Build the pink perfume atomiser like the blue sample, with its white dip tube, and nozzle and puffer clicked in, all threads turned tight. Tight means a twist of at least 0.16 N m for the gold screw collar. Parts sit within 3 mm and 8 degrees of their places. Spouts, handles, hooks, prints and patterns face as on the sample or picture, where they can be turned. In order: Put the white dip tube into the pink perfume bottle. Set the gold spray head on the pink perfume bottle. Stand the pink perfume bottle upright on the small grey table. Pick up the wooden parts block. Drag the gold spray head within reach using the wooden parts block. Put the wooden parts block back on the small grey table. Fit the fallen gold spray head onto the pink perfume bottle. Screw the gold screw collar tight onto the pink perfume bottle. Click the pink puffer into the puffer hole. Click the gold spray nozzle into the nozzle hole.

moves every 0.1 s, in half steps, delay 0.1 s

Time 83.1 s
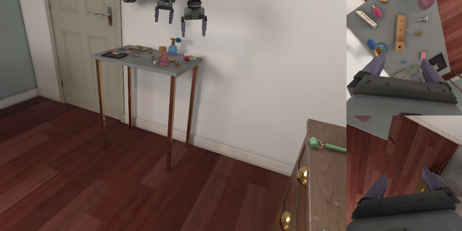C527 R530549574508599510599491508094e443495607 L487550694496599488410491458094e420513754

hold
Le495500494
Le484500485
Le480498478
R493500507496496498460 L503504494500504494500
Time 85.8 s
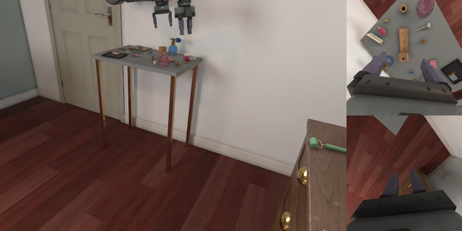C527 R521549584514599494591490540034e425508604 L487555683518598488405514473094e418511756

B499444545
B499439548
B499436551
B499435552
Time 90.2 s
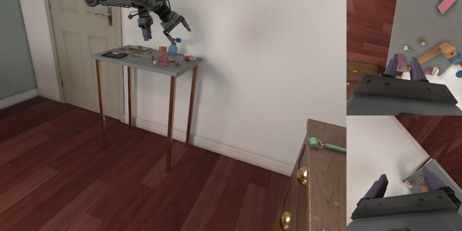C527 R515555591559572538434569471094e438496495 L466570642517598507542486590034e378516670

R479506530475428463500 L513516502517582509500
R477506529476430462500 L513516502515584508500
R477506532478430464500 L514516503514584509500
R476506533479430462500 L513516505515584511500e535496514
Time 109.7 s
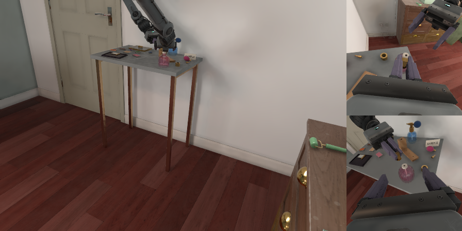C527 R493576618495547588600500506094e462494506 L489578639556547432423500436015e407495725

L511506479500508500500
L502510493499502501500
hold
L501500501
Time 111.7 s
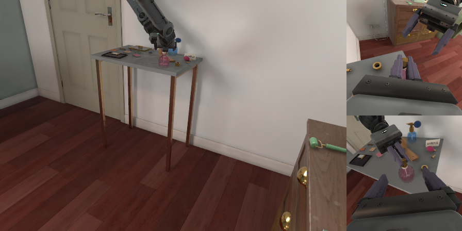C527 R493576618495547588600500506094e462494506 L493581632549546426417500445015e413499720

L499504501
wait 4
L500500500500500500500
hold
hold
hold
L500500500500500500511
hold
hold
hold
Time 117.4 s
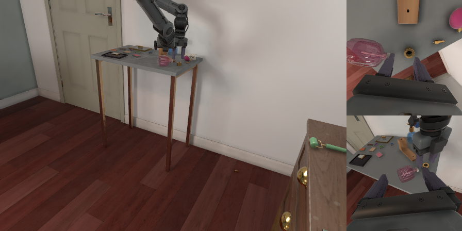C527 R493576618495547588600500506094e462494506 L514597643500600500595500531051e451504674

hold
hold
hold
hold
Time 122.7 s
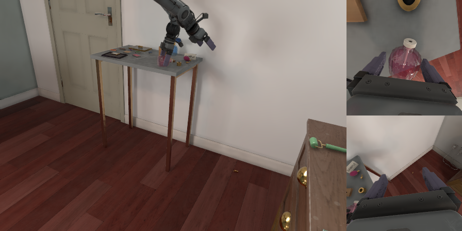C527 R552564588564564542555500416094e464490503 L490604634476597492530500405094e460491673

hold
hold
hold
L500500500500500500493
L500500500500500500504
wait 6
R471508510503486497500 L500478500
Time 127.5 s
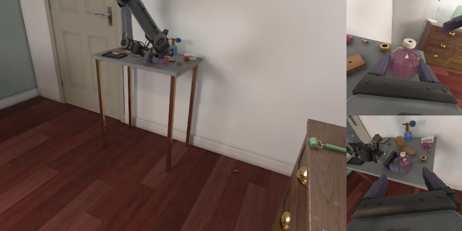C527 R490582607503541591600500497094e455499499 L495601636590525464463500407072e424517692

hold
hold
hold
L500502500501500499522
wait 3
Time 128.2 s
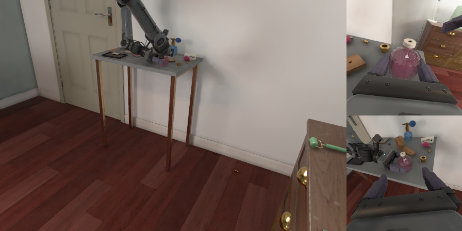C527 R490582607503541591600500497094e455499499 L495601636590525464463501407072e424518691

L500500500
L500500500500500500500
L490494504
L473484511
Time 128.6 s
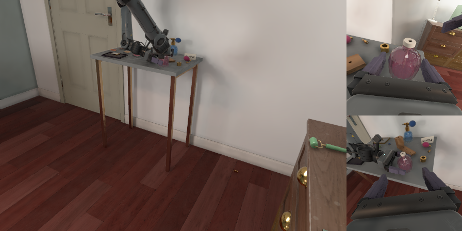C527 R490582607503541591600500497094e455499499 L495601636590525464463501407094e424518691

L455474519e480484543
L444466521e464484555
L452462525505498506476e469470564
L472462528516494518500
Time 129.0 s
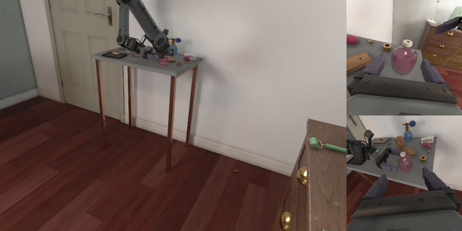C527 R490582607503541591600500497094e455499499 L486595640590525465463501407094e419515700

L497460532528490528500
L508462533535490538500
L510464532535492541500
L510470532532496541500
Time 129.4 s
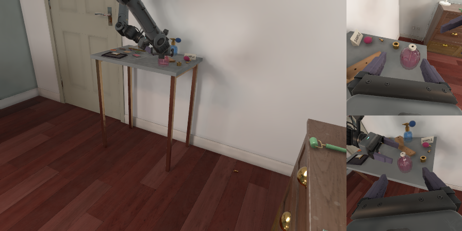C527 R490582607503540591600500497094e455499499 L484587647584549478468512406086e420501715

L510476532529500541500
L513486535525502537500
L515498538520504533500
L514504539518506535500
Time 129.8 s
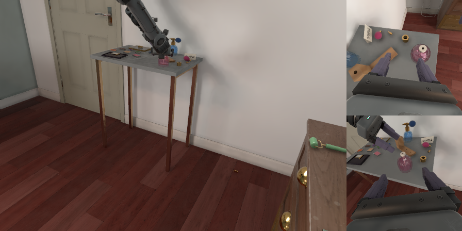C527 R490582607503540591600500497094e455499499 L486582654566575493464524410070e423486724

L516504542520508536500e533476494
L518506546518512538500e547476484
L518508549518516540500
L520510558519522548500
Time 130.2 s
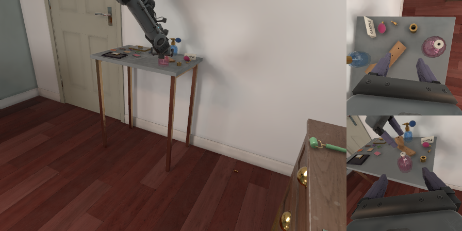C527 R490582607503541591600500497094e455499499 L490582665542591502449525418070e432479722

L521518559519532553500
L520538555516540553500
R500500500 L516552545512544549500
L510544532507538537500
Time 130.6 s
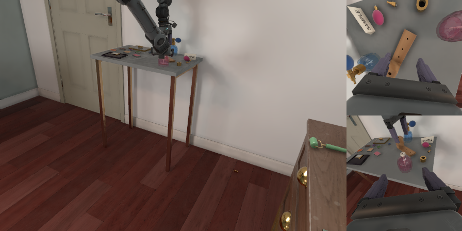C527 R491582607503540591600500497094e455499499 L495588677507599509422511438070e447479710

L508528520505526523500
L504514513504512510500
hold
L500500500500500500500
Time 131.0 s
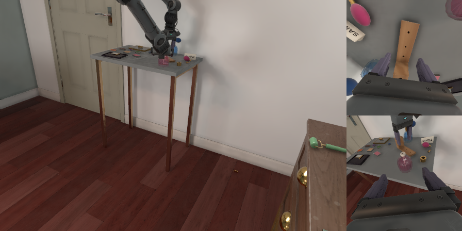C527 R490582607503541591600500497094e455499499 L496594681494599512412500452070e451480704

hold
hold
hold
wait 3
L500516500
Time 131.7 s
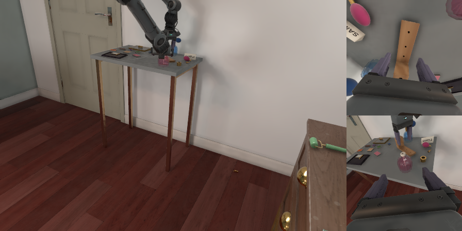C527 R490582607503541591600500497094e455499499 L496594681494599512412500452070e451480704

L499532501
L497542500
L499544501
L501538499
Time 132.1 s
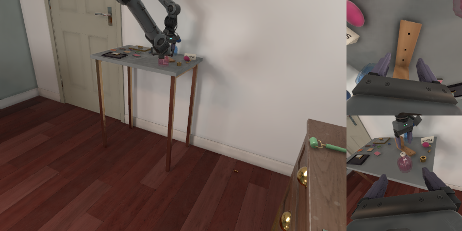C527 R490582607503541591600500497094e455499499 L496601681493599512412500452070e452483701

L500530500
L500522500
L499514501
L500506500
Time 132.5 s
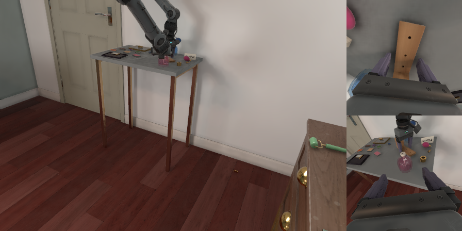C527 R490582607503541591600500497094e455499499 L496607681493599512412500452070e452488697

hold
hold
L500500500500498500469
hold
hold
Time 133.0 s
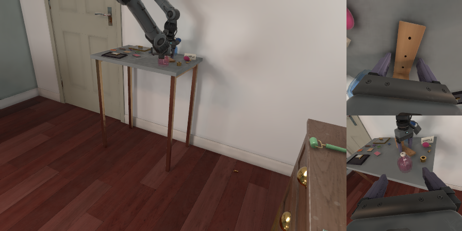C527 R490582607503541591600500497094e455499499 L496607681493599512412500452070e452488696

hold
hold
hold
hold
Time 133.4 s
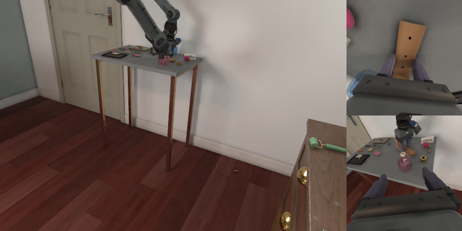C527 R490582607503541591600500497094e455499499 L496607681493599512413500451047e452488696

hold
L500498500
L500494500
L501490501
L501488501
L500490500
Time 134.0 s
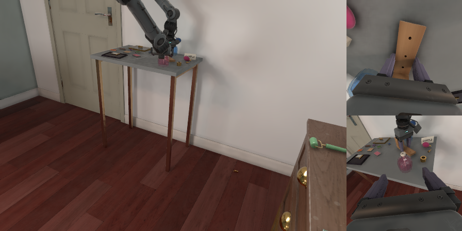C527 R490582607503541591600500497094e455499499 L496606681494599512413500451047e452488697

L500490500
L500490500
hold
hold
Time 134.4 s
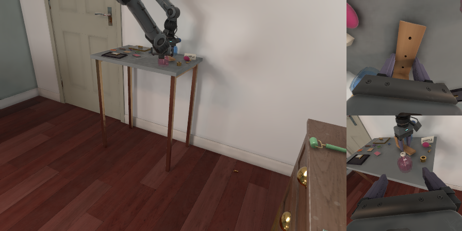C527 R490582607503541591600500497094e455499499 L496604681493599512413500451047e452486699

hold
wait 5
R493474501500512500478 L501478501
R484448501500522500500 L501454501
R479430500501530501500 L500436500
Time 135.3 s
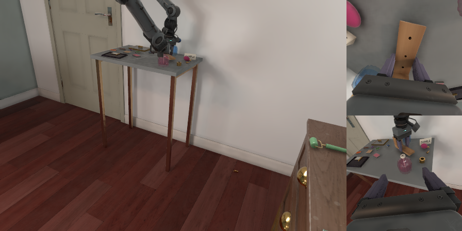C527 R489578607508541591600500491094e454498496 L496601681494599512413500451047e452485700

R476416500503536500500 L500428500
R473410500501538499500e468484448 L501424501
R475412499500538500500 L500424500501498501500
R475410499501538499500 L502428490500486500500
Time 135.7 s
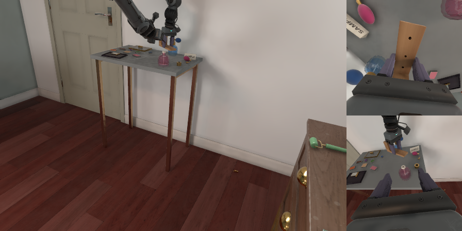C527 R484560607532540586594500465072e447495484 L496585681494599512413500451047e450477707

R476416500501536499500 L502434479499468499500
R487438509501530501500 L502444460497444497500e507478502
R502464520501522501500 L504452445497422494500e513478494
R513486526 L507462434499412496500e521476484
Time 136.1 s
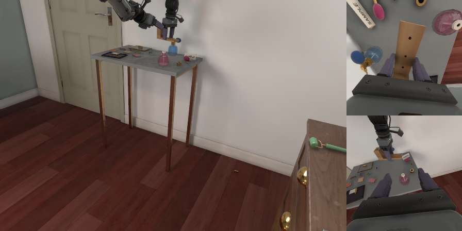C527 R480544608552540575582501443072e442496480 L496572675493599508433501425047e450471710

R513504523 L506474429497412497500e521486478
R511508512 L506482427497412500500e522490474
L505484425497412503500e523494471
L505484425497412503500e523494471
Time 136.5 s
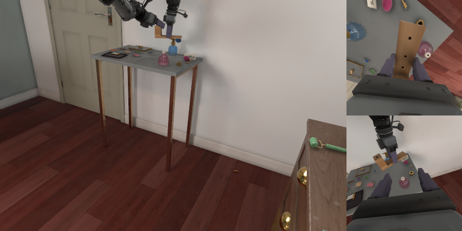C527 R482544612554540574580500441072e444499485 L498566657491600499504500400047e456467704

L505484425497410503500e518502473
L506488424498410504500e519510467
L505494425498416507500e519504467
R500500500 L504498442498432507500e512504475
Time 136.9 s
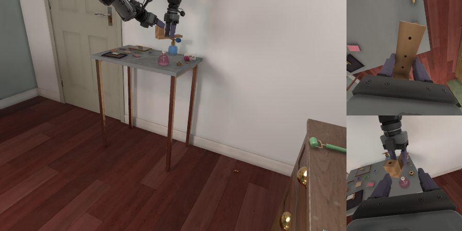C527 R482544612554540574581500441072e444499485 L499564642491599493560499420047e459468699

L503498462498454507500
L502498482498476504500
L500498494
hold
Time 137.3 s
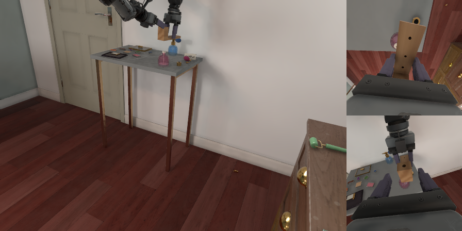C527 R482544612554540574581500441072e444499485 L499564634490599489581501441047e461470694

hold
hold
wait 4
R507504510500502500500
R515510519
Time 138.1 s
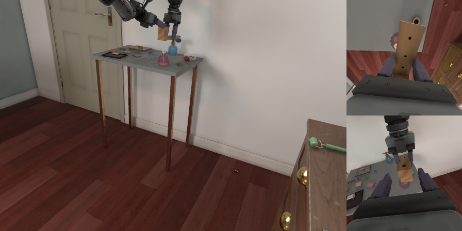C527 R482544612554540574581500441072e444499485 L499564635491599489580501441047e461470694

R519512526
R521512526
R519512524
R515510519
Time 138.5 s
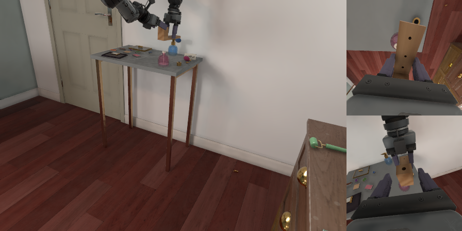C527 R486546617555540574580500440072e446502490 L499564635491599489580501441047e461469694

R509508513
R505504509
R503502503
R500502500499500501500
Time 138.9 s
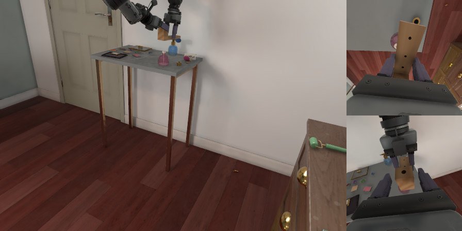C527 R488548620555540574580501440072e448503494 L499564635491599489580501441047e461469694

hold
R500498500500500500460
R501498499500500500460
R501500499500500500460
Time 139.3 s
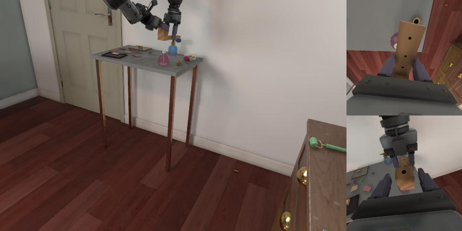C527 R488548620555540573580501440072e448503494 L499564635491599489580501441047e461470694

hold
hold
R499500501500500500460
R500500500500500500460
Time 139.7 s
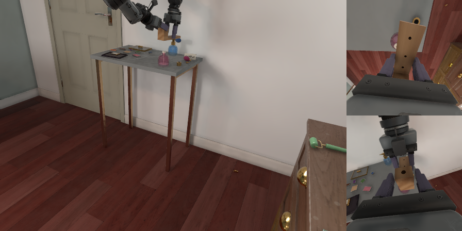C527 R488548620555540573580501440047e448503494 L499564635491599489580501441047e461470694

R500500500500500500490
R500500500500500500490
R500500500500500500490
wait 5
L500500500500500500519
hold
hold
hold
hold
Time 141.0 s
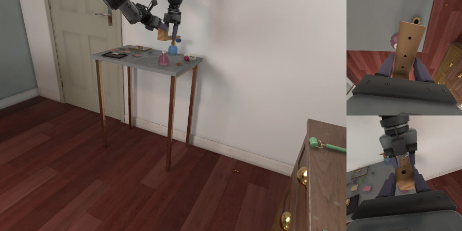C527 R488549620555541573580501440047e448503493 L499564635491599489580501441060e461470694

hold
hold
hold
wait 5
L500484500
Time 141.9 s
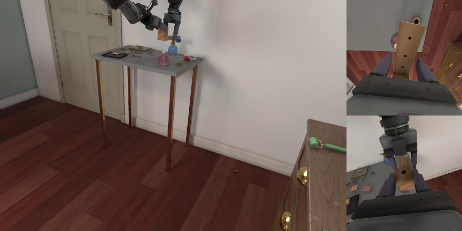C527 R488548620555541573580501440047e448503494 L499564635491599489580501441066e461470694

L500468500e501472510
L503456500e504454510
L498450504e504450510
L489450524500500500500e495444527
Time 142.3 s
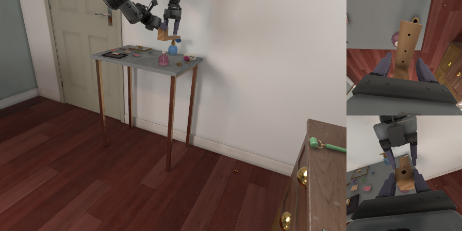C527 R488548620555541573580501440047e448503493 L499556635491599489580501441066e462464695

Re503498500 L478454544e481440544
L469462564500498500500e466454558
R501496499 L464474576503498500500
R498496477 L458494587507496499500
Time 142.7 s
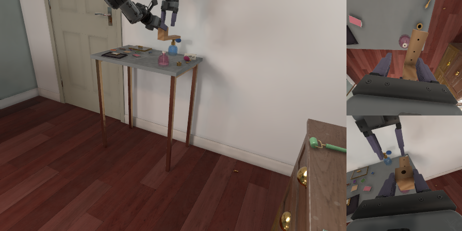C527 R488548620555541573580501440047e449502494 L494547646492599489581501441066e458452705

R497490452 L456508591510492496500
R495486432 L456516594510492496500
R495484420 L456516597510492496500
R495486418 L456516597510492496500
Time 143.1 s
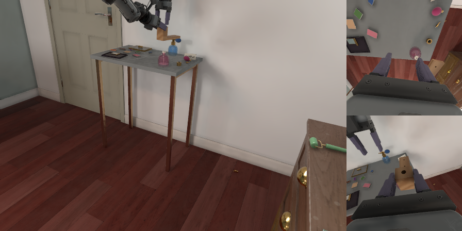C527 R487546608554541573580501440047e445498485 L484548667495600496584502446066e445451719

R495490418503502500500 L455516596510492496500e433498548
R499494419506512503500 L452516595510492496500e431494544
R504498421510522505500 L449516593512492495484
R503502424511526506500 L442516588512492495500
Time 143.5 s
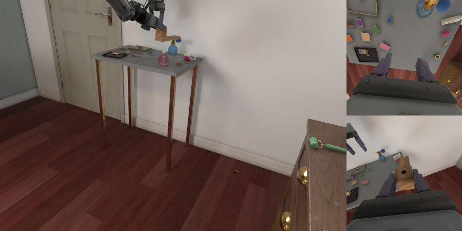C527 R487544590558540571576504435047e437490471 L474552688498600503587503451066e430451730

R505506422511530506500e462486473 L435516581510492496500
R506510421512532508500 L430518575510494496500
R506512424514532506500 L427518572509494495500
R505512422514532506500 L420516567507494496500
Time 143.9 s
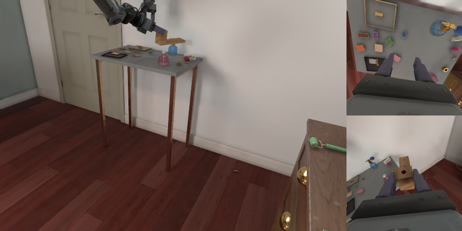C527 R488546572571538559559514420047e428487464 L459556706501599511590504456050e411452738

R505512422512532508500 L415516564507494496500
R505512422512530508500 L416516563509492495500
R505512422512532508500 L415516564509492495500
R506512421512532508500 L415516561509494495500
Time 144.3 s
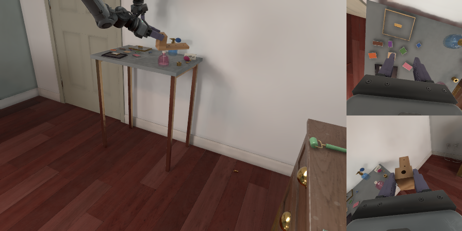C527 R489549555581537544537525411047e420485460 L440559720504598517592503462050e386453741

R505512422514532506500 L415516564509494495500e386492479
R505510422513532505500 L416516563509494495500e388496469
R502512422512530508500 L416516563509492495500
R504512421512530508500 L414516563509492495500
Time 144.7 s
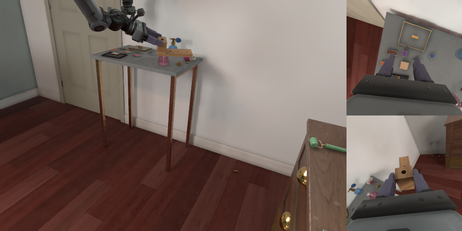C527 R489552538588539527513536407047e416484458 L421563735507597524594502467050e361451737

R505510420511532506500 L419516560507494493500
R502512422512532508500e496484493 L436512548504496496500e442488469
R502512422512532508500 L456508532504496499500
R504510421513532505500 L481504515
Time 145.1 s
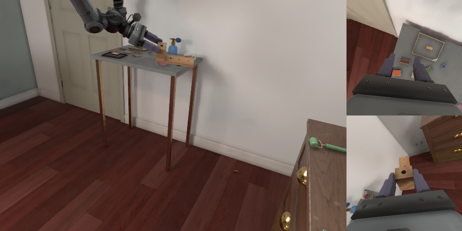C527 R490555520590543509488544411047e413480456 L405566747509595529596500471050e344447729

R501514421511530506500 L494500505501500499500
R501514421512530508500
R502510422512532508500
R501512421512532508500
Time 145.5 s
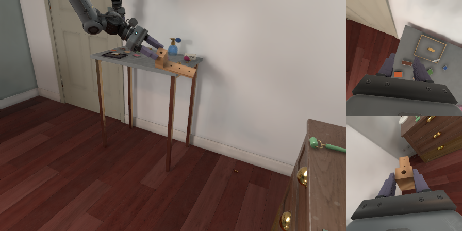C527 R490558502587548492464551422047e411476454 L403566748509595529596500471050e342447727

R499512422511530506500
R499512422511530506500
R499512422512532508500
R499512422514532506500
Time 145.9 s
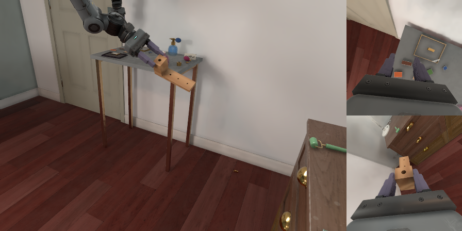C527 R490561485580555476444554438047e409470452 L403566748509595529596500471050e342447727

R498512426513530505500
R498508442510524505500
R499504460506516503500
R500502479503508500500
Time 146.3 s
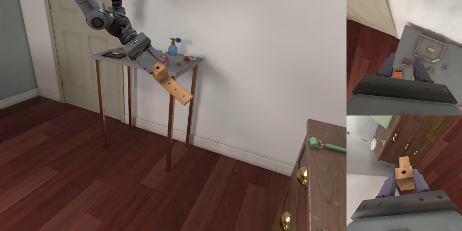C527 R489563470571561465430556455047e407464450 L403566748509595529596500471050e342447727

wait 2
R501498501
hold
R503498500
R507498502
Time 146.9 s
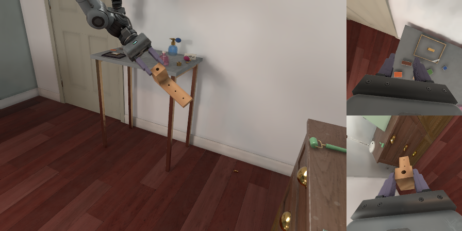C527 R489564468570561464429556457047e407463450 L404566748509595529596500471050e342447727

R517498504501500499500
R524498505503500500500
R531498507503500500500
R535498509504500499500
